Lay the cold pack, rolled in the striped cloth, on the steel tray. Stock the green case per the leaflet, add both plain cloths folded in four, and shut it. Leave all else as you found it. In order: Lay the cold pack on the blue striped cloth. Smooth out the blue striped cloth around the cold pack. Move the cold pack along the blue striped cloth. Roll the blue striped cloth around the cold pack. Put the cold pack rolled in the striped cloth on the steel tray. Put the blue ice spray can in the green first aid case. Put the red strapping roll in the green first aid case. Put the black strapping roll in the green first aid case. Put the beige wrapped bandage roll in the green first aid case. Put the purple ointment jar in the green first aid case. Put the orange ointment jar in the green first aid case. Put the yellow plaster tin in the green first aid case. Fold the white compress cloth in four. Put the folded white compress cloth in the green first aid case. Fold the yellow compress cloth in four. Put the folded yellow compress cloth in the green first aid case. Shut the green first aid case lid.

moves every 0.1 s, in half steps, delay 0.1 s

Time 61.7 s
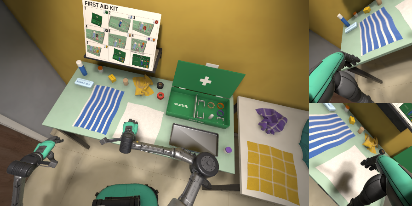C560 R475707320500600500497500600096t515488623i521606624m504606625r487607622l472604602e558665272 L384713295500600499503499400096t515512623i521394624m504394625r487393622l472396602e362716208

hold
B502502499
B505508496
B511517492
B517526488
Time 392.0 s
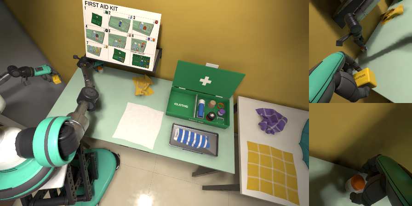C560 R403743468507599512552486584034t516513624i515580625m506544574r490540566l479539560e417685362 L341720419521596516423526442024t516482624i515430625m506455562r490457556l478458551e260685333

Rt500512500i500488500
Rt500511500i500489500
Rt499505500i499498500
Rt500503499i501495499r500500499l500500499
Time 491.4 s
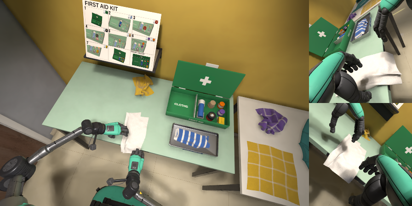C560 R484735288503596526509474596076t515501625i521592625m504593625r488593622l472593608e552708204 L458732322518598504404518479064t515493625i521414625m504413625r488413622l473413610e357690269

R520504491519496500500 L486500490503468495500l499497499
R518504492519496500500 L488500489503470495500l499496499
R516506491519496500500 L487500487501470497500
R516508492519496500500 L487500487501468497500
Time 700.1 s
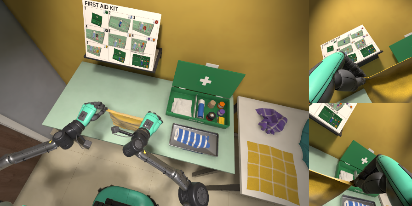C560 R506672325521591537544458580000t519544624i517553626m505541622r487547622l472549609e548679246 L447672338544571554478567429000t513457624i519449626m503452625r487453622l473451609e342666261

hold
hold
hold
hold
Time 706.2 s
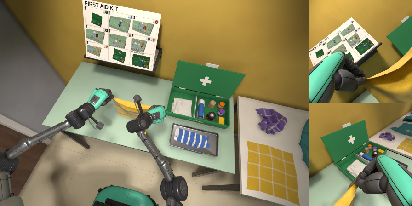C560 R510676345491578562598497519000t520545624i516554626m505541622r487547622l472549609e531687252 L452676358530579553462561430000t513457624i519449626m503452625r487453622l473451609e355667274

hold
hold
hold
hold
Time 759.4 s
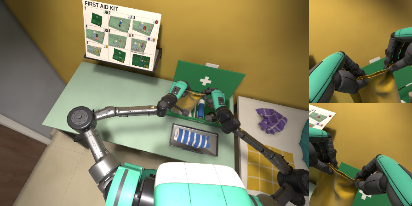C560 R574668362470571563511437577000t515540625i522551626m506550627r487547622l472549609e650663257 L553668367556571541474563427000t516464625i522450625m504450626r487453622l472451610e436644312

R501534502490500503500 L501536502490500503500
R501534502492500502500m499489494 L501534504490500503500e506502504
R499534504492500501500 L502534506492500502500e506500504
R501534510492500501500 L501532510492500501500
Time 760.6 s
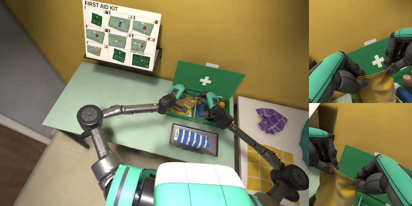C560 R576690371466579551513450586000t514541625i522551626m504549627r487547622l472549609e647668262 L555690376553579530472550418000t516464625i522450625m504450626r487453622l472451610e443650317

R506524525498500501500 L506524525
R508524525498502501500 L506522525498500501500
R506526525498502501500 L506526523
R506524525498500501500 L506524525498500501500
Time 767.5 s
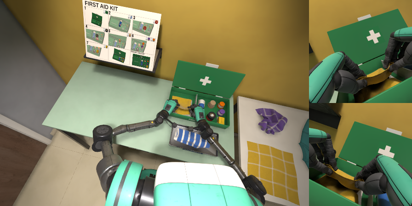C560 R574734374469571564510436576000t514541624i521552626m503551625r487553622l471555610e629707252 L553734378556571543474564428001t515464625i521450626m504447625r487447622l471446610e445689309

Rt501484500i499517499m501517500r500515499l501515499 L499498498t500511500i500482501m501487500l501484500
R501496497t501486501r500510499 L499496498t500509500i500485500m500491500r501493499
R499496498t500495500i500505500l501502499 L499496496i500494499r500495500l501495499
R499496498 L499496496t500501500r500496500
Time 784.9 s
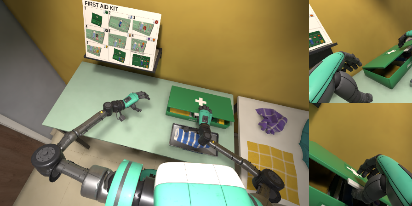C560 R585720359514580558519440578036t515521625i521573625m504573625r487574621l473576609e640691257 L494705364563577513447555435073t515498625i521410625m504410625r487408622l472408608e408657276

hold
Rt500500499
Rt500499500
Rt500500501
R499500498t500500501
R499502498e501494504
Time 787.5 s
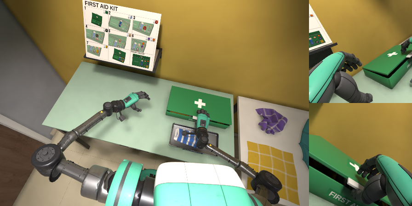C560 R584729357514580558519440578038t515520624i521573625m504573625r487574621l473576609e639694256 L494705364563577513447555435073t515498625i521410625m504410625r487408622l472408608e408657276

R501506497
R500506500
R500506500
R499506498t500502500
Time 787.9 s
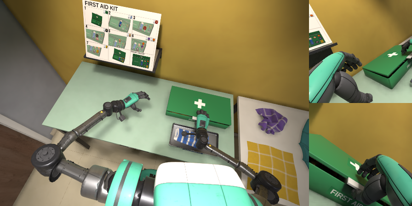C560 R584731357514580558519440578038t515520624i521573625m504573625r487574621l473576609e639695256 L494705364563577513447555435073t515498625i521410625m504410625r487408622l472408608e408657276

R499506498
R499506498t500503500
R500506500
R500506500
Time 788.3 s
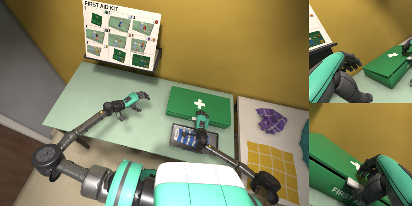C560 R584732357514580558519440578038t515520624i521573625m504573625r487574621l473576609e638695255 L494705364563577513447555435073t515498625i521410625m504410625r487408622l472408608e408657276

R500506500
R499506498
R499508498
R500508500t499503499
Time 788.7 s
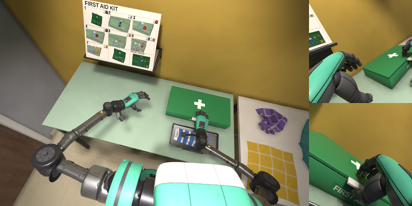C560 R584734357514580558519440578037t515521624i521573625m504573625r487574621l473576609e638696255 L494705364563577513447555435073t515498625i521410625m504410625r487408622l472408608e408657276

R500508500
R500508500t500499500
R500508500
R499508498
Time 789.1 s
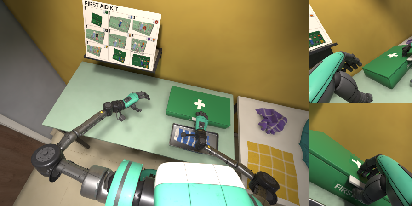C560 R584735357514580558519440578036t515522624i521573625m504573625r487574621l473576609e638696255 L494705364563577513447555435073t515498625i521410625m504410625r487408622l472408608e408657276

R500510500e499498503
R500514500e499498504
R500500500t500499500e499502498
R501498502498500501500m500498501
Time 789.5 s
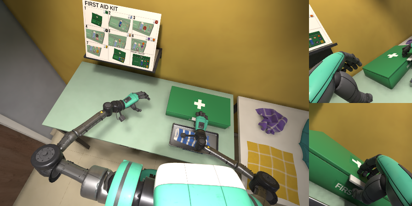C560 R584736356514579559519439577038t515521624i521574625m504575625r487574621l473576609e638696255 L494705364563577513447555435073t515498625i521410625m504410625r487408622l472408608e408657276

Rm500497500
hold
R501502497
hold
Rt500495500i500505500m500504500r500505500l500505500
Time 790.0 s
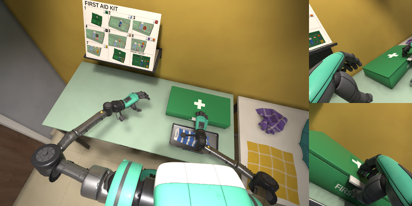C560 R584735357514580559519440577038t515521624i521573625m504574626r487574621l473576609e638697255 L494705364563577513447555435073t515498625i521410625m504410625r487408622l472408608e408657276

R501500496t500489500i500510500m500510500r500510500l500507500
R499498490t500485500i500515500m500514500r500514500l500514500
R497492484t500487500i500513500m500515499r500513500l500512499
R498486480m500508500
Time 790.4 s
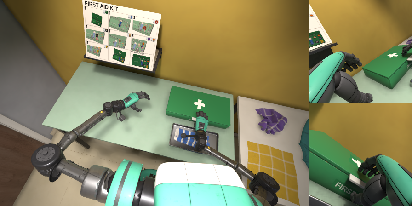C560 R584735355514580558519440578066t515507624i521588626m504588625r487588622l473590609e638696254 L494705364563577513447555435073t515498625i521410625m504410625r487408622l472408608e408657276

R496480480l500503499
R497478484l499503499
R496476489498500501500
R499474492
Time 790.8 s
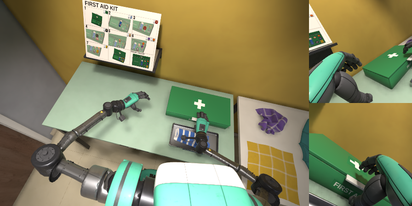C560 R583730351514580558519440578072t515503624i521591625m504591626r487591622l472593608e640695252 L494705364563577513447555435073t515498625i521410625m504410625r487408622l472408608e408657276

R500474494496498501500
R500474494494496500500
R502472493
R502472493496498501500
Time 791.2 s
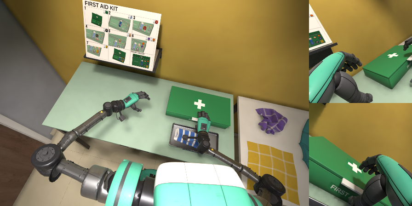C560 R583725350513582556518443580072t515503624i521591625m504591626r487591622l472593608e642693252 L494705364563577513447555435073t515498625i521410625m504410625r487408622l472408608e408657276

R502474493494496502500e513480502
R503474495494496502500e513478502
R503472495494496502500
R503472495494498500500
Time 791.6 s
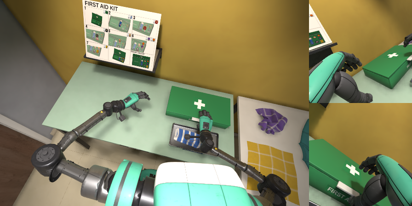C560 R583719348510584553516446583072t515503624i521591625m504591626r487591622l472593608e644689252 L494705364563577513447555435073t515498625i521410625m504410625r487408622l472408608e408657276

R502472493494498500500
R502474493494496500500
R502474493494496502500
R503472495494496502500
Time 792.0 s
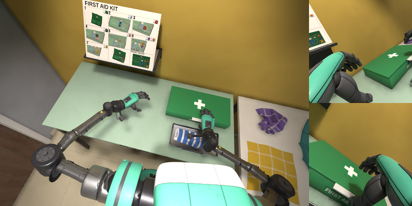C560 R584715347509586550515450585072t515503624i521591625m504591626r487591622l472593608e646687252 L494705364563577513447555435073t515498625i521410625m504410625r487408622l472408608e408657276

R503472495492496501500
R502474493492496501500
R502474493494496500500
R502474493494496500500
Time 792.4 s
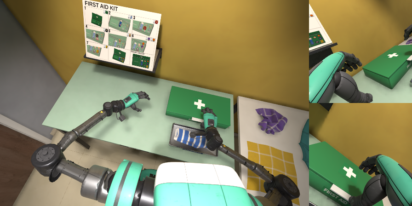C560 R584708345507589545512455588072t515503624i521591625m504591626r487591622l472593608e648682252 L494705364563577513447555435073t515498625i521410625m504410625r487408622l472408608e408657276

R504472492494496502500
R504474492492496502500
R504474494492496501500
R503472495494496500500e507476502
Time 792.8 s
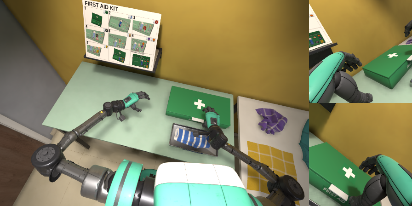C560 R585703344505591540510459591072t515503624i521591625m504591626r487591622l472593608e649679251 L494705364563577513447555435073t515498625i521410625m504410625r487408622l472408608e408657276

R502474493494496500500
R504474492494496500500
R504474492492496501500
R504476494494496502500
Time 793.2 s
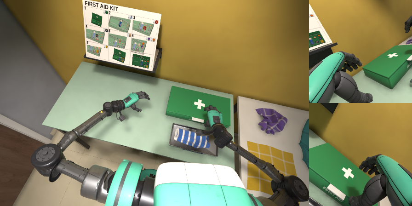C560 R585697342504593536508464593072t515503624i521591625m504591626r487591622l472593608e650675251 L494705364563577513447555435073t515498625i521410625m504410625r487408622l472408608e408657276

R503482497496498501500
R501490497498498501500
hold
hold
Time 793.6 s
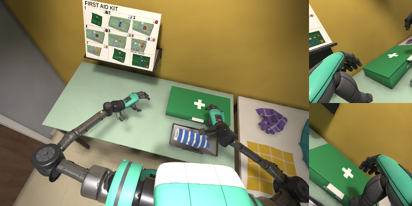C560 R586695342502594534506466594072t515503624i521591625m504591626r487591622l472593608e651673251 L494705364563577513447555435073t515498625i521410625m504410625r487408622l472408608e408657276

hold
hold
hold
hold
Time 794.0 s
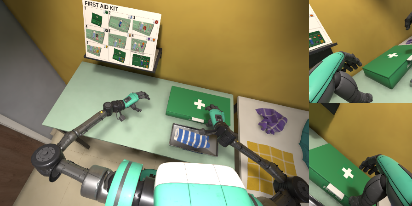C560 R586695342502594534506466594072t515503624i521591625m504591626r487591622l472593608e651673251 L494705364563577513447555435073t515498625i521410625m504410625r487408622l472408608e408657276

hold
hold
hold
hold
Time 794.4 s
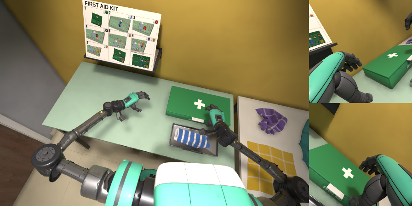C560 R586695342502594534506466594072t515503624i521591625m504591626r487591622l472593608e651673251 L494705364563577513447555435073t515498625i521410625m504410625r487408622l472408608e408657276

done
